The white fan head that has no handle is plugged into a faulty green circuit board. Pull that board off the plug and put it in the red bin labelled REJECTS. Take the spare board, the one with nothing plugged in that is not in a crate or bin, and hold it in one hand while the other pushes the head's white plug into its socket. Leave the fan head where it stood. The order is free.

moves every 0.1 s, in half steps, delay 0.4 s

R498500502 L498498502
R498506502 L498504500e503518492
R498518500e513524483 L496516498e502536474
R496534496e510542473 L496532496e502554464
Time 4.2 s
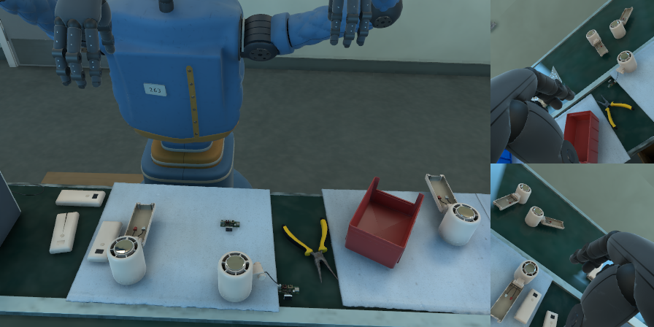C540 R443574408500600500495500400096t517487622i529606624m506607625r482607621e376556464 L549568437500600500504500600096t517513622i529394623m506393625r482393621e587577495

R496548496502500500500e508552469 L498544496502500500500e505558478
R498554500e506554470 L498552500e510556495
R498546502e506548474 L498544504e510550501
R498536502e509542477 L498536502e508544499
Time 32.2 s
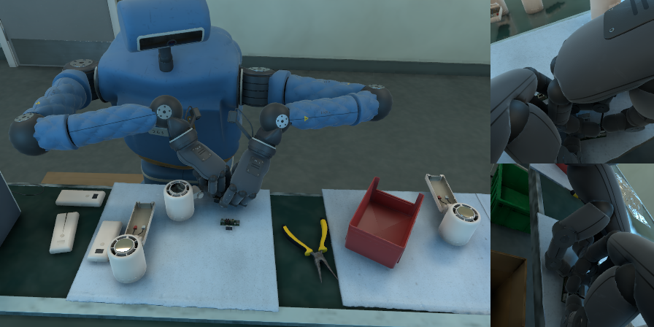C540 R488661417503599489582491443000t517537608i525554610m506544569r487540561e388627429 L495663414459591509514497599003t517468607i525442610m506455563r486457557e588628469

R500488502
R500492500
R498492500m500501498r500501499
R498492500
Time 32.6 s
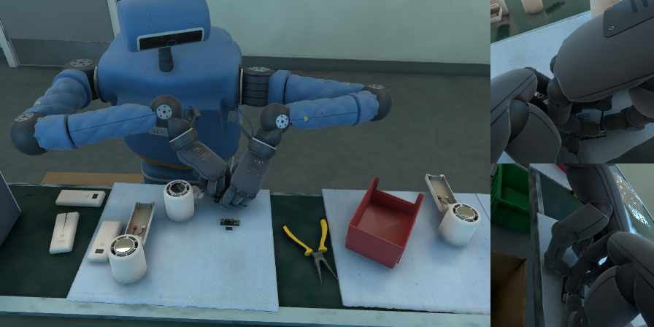C540 R488660417503599489582491443000t517537608i525554610m506544566r487540558e388627429 L495663414458591509514497599003t517468607i525442609m506455563r486457557e588628469

R500494500 L498514504
R500496500 L498510504
R498496502 L498506504
L498502502
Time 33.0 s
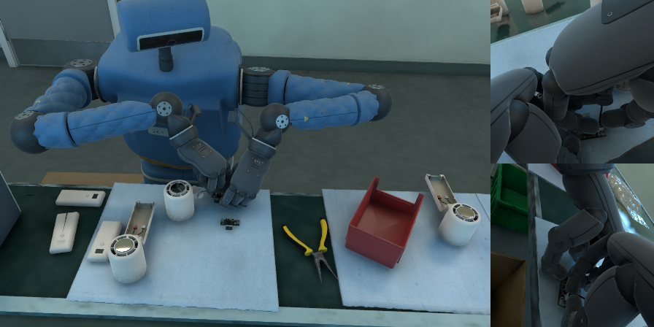C540 R489658417504599489582491443000t517537608i525554610m506544564r487542557e388626429 L495663414458591509513497599003t517468607i525442609m506455563r486457557e588628469

R498498502 L498500502
hold
hold
hold
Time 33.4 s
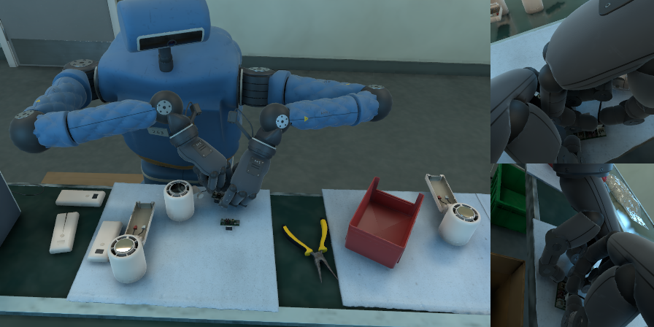C540 R489658417504599489582491443000t517537608i525554610m506545563r487542557e389626430 L496663414459591509513496599003t517468607i525442610m506455563r486457557e588628469

hold
Lt503483492i499516490
L498500502t502486494i499513492
L498498502t501489495i499511493
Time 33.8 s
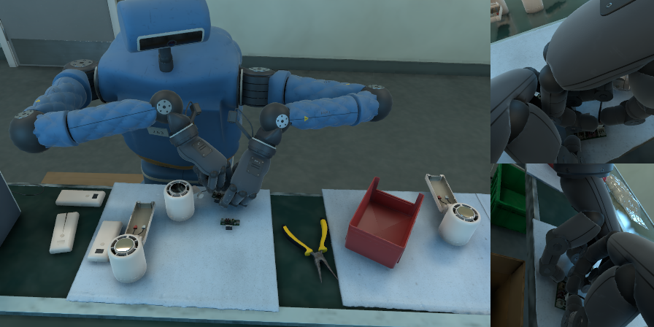C540 R489657417504599489582491443000t517537608i525554610m506545563r487542557e389626430 L496663414459591509513496599003t517468608i525442610m506455563r486457557e588628469

L498494502t501491496i499510494
L502492500t501493497i499508495
L510490497t501496498i499505497
L522486493t502497499i500504498m500500501
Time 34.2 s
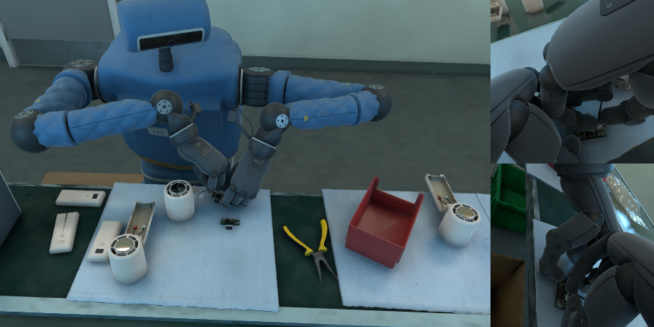C540 R489657417504599489582491443000t517537608i525554610m506545563r487542557e389625430 L496663414459591509513496599003t517468608i525442610m506455563r486457557e588628469

L533482488i500503498m500500503r500501501
L553476481500502498500t501497498r500501502
L568468474500504496500m500501503r500501503
L573458475496512494500
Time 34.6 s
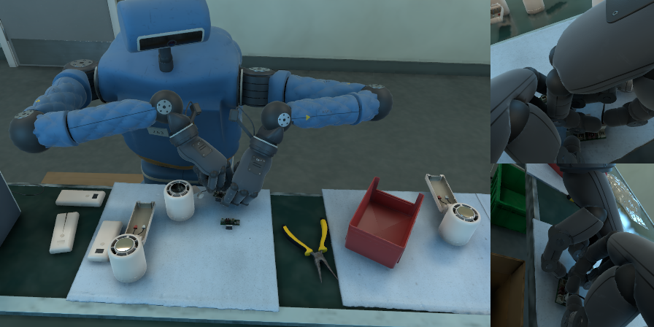C540 R489657417504599489582491443000t517537608i525554610m506545563r487542557e389625430 L498661413459591509513496599003t517468608i525442610m506455563r486457557e589628471

L573452479493520488500
L573450481493522486500
L573448483493524484500t501495498i500504498r500500499
L573448483491526485500t501496498i500503498e500490502
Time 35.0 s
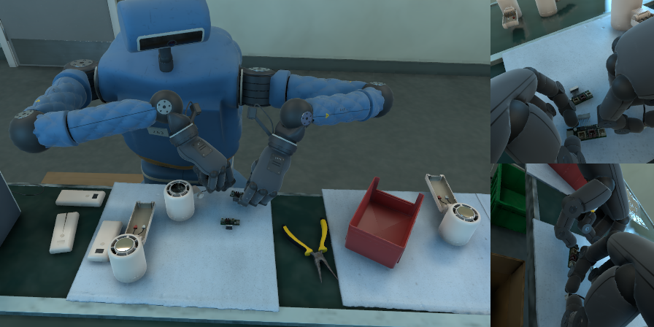C540 R489657417504599489582491443000t517537608i525554610m506545563r487542557e389625430 L511655408461591510516496599003t517469608i525442609m506456566r487458559e592630477

L571450481491526485500i500504498m500499499e500488496
L571450483493524484500t501495498e495488488
L573454481493522486500i500505498m500499498r500499499e493488484
L579466479495516490500t501494498i500505497m500500498r500499498e495492488
